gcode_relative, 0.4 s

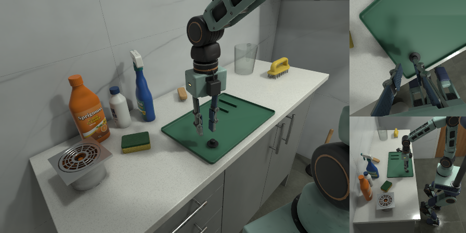R 378 91 89, -1 1 -100, 0 -100 -1, 31. Base. Camera -78 347 474, 79 -28 -55, -38 -92 -9

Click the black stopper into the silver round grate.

G91 G1 X-3.4 Y-19.3 Z-13.7
